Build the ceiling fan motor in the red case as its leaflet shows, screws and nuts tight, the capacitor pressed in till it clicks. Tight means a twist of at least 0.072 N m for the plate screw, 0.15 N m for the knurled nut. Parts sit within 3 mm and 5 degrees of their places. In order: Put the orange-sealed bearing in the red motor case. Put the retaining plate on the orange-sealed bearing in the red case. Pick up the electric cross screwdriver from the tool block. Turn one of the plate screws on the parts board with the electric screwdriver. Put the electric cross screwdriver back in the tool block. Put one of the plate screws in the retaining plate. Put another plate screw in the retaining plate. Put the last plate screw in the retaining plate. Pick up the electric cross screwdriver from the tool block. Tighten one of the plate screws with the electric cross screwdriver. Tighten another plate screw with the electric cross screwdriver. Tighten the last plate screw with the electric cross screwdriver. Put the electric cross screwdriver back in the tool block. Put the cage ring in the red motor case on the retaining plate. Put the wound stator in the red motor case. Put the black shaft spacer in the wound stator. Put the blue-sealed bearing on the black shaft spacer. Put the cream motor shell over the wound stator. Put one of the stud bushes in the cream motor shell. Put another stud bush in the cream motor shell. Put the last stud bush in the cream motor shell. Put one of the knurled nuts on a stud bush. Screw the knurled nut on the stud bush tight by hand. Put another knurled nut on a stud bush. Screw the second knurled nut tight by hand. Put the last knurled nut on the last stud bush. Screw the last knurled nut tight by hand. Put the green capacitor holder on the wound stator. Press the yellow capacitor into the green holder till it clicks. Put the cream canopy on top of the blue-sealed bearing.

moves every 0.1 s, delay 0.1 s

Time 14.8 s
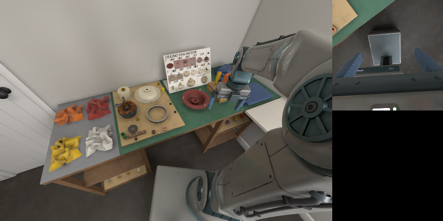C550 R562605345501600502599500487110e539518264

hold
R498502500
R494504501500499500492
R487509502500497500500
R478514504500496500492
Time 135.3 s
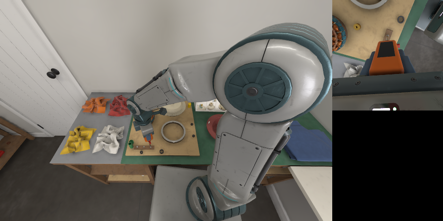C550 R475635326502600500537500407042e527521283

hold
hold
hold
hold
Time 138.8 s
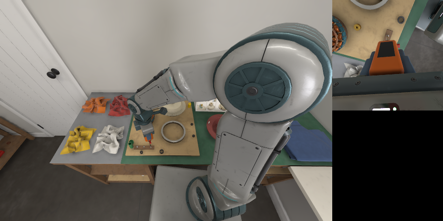C550 R475635326501600500537500407042e527521284

hold
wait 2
R500500500
hold
hold
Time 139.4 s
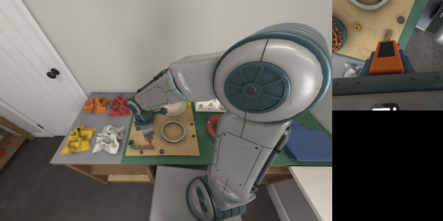C550 R475635326501600500537500407042e527521284

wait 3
R500501500
hold
R501500500
hold
R500499500
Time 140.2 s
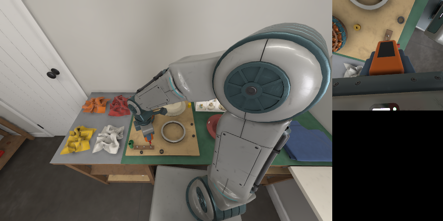C550 R475635326502600500537500407042e527521284

R500498500
R500497500
hold
R501498501
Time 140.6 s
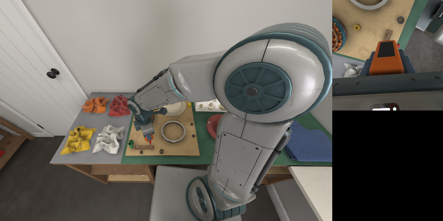C550 R475635326502600500537500407042e527521283

hold
hold
R501499500
hold
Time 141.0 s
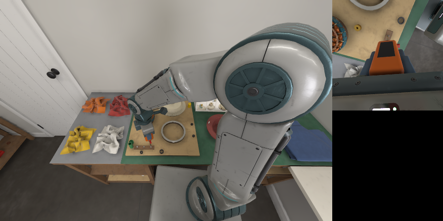C550 R475635327502600501537500407042e527521283

hold
hold
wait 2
R500500500
R500501500
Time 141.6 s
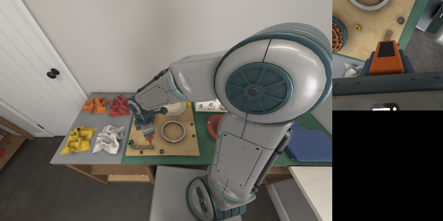C550 R475635327502600500537500407042e528521283

hold
R501501500
hold
R501500500
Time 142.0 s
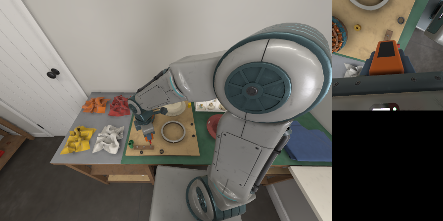C550 R475635327501600500537500407042e527521284

hold
R500500500
hold
hold
hold
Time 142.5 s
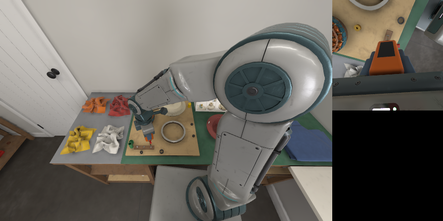C550 R475635327502600500537500407042e527521284

hold
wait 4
R500499500
hold
R501498500
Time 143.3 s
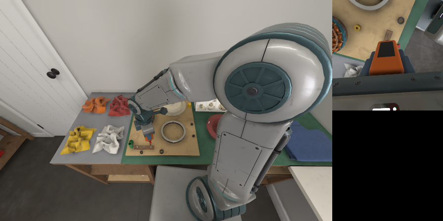C550 R475635327502600500537500407042e527521284

hold
R502499499
hold
hold
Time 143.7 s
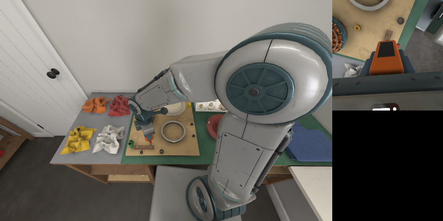C550 R476635326501600500537500407042e528521283

R501498500
hold
hold
hold
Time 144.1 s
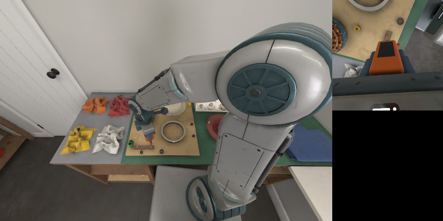C550 R476635326502600500537500407042e528520283

R500500500
hold
R500501499
hold
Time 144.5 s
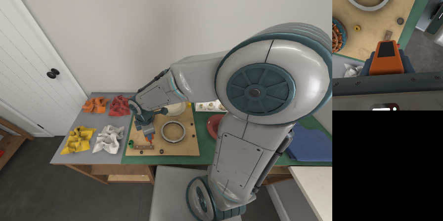C550 R476635326502600501537500407042e528520283

hold
hold
hold
hold
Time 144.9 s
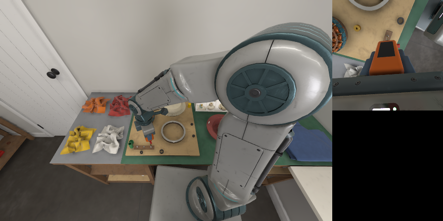C550 R476635326501600501537500407042e528520283

hold
hold
hold
hold
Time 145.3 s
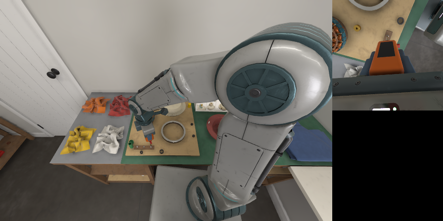C550 R476635326501600501537500407042e528520283

hold
hold
hold
hold
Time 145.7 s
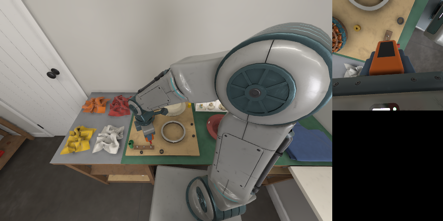C550 R476635326501600501537500407042e528520283

hold
R500499500
hold
R500498500
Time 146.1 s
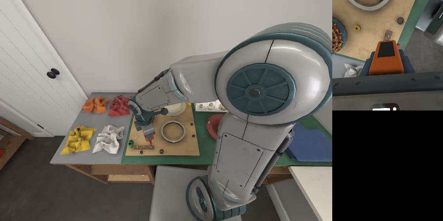C550 R476635326501600501537500407042e528520283

R501498500
R501499499
R501499499
R501499499
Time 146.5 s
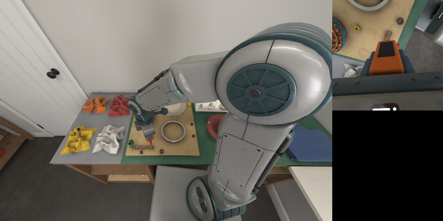C550 R476635326502600501537500407042e528520283

hold
hold
R500498500
R500499500
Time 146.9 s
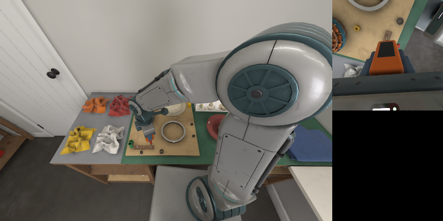C550 R476635326501600501537500407042e528520282

R500500500
R500501500
hold
hold
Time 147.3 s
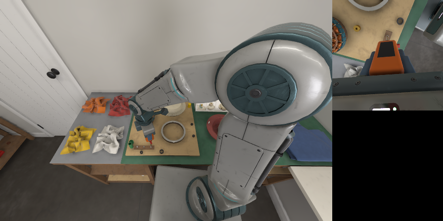C550 R476635326502600501537500407042e528520283

hold
hold
hold
R500501500
hold
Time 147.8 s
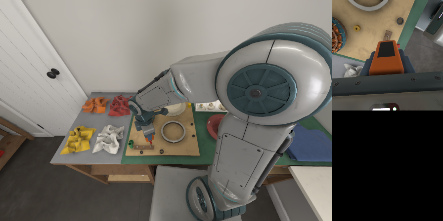C550 R476635326502600501537500407042e528520283

R501500500
hold
hold
R500500499
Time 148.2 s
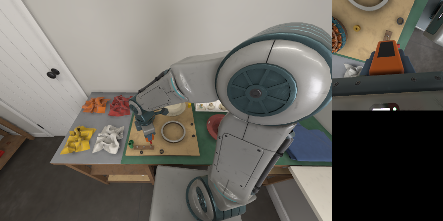C550 R476635326501600501537500407042e528520283

hold
hold
R500499501
hold
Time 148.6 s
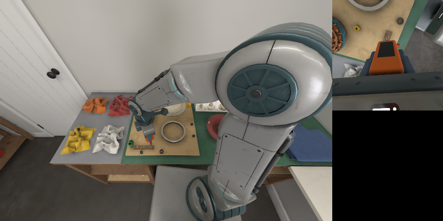C550 R476635326501600501537500407042e528520282

R500499500500500500500
hold
hold
R500498500
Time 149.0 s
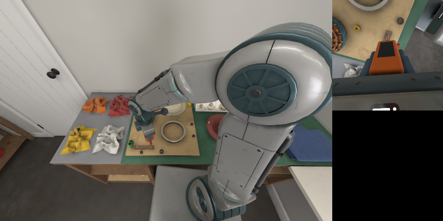C550 R476635326501600501537500407042e528520283

hold
R500497499
R500497499
R500497500
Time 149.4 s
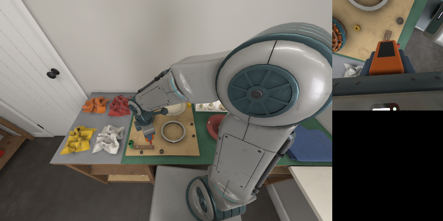C550 R476635326502600501537500407042e528520282

hold
hold
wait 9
R499498499
hold
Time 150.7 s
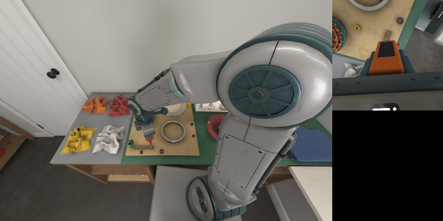C550 R476634326501600501537500407042e528520282

hold
R500499500
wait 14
R500500500
hold
R500500500
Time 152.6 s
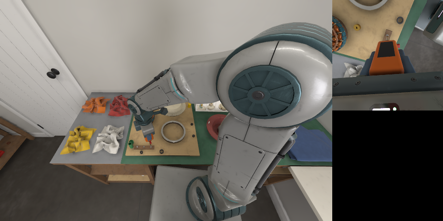C550 R475634326501600501537500407042e528520282

R500500500
R500501500
hold
R501500500
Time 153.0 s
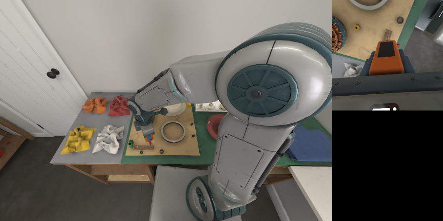C550 R475635326501600501537500407042e528520282

R501500500
R500501500
hold
R500501500
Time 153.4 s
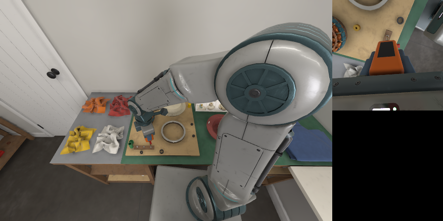C550 R475635326501600501537500407042e527521283

hold
R501500500
hold
hold
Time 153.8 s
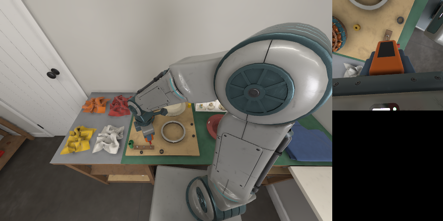C550 R475635326501600501537500407042e527521283

hold
hold
hold
R500501499
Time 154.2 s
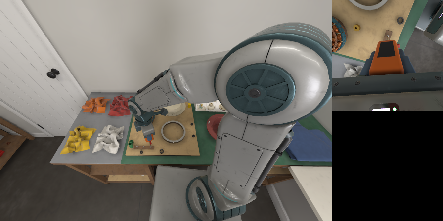C550 R476635326501600501537500407042e527520283

hold
hold
R500501500
hold
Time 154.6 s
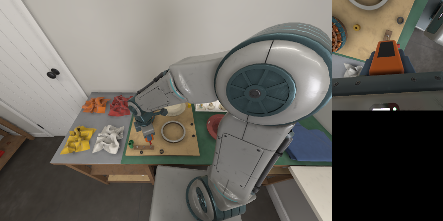C550 R475635326501600501537501407042e527520283

R500502500
hold
hold
R500501500
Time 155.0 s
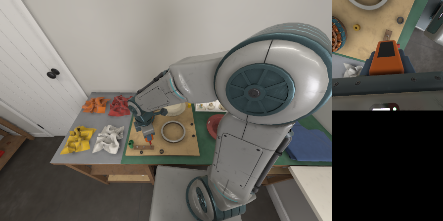C550 R475636326501600501538500407042e527521283

hold
hold
hold
hold
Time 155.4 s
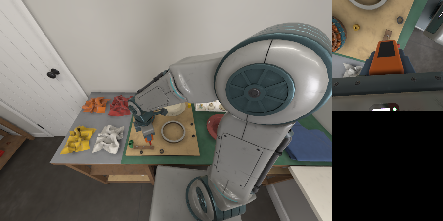C550 R475635326501600501538500407042e527521283

hold
hold
R501502501
hold
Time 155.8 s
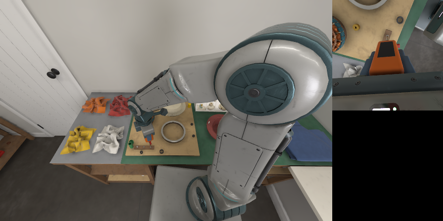C550 R475635326501600500538500407042e527521283

hold
hold
hold
R500501500
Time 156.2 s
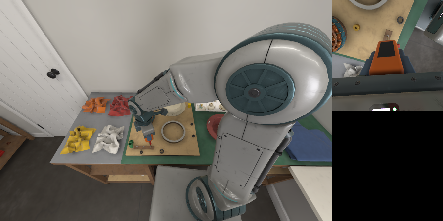C550 R475635326501600501538500407042e527521283

R500500500
R500499500
hold
hold
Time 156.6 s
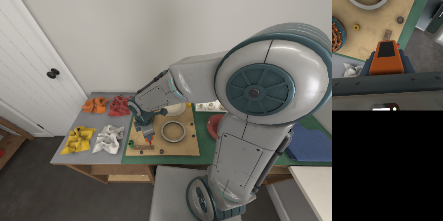C550 R475635326501600501537500407042e527521283

hold
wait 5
R500500499
hold
hold
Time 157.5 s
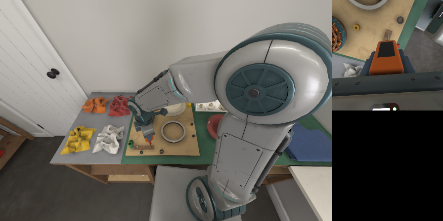C550 R475636326501600501537500407042e527521283

hold
hold
hold
R501499500
hold
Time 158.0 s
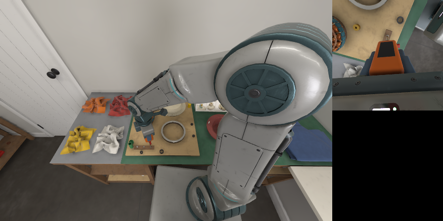C550 R475635325501600501537500407042e527520283

hold
hold
R500499500
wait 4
R500498500
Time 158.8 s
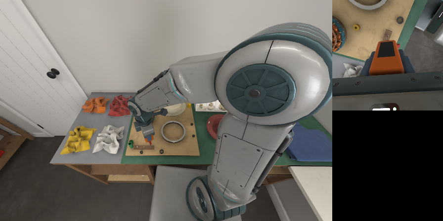C550 R475635325501600501537500407042e527520283

hold
hold
R501499500
hold
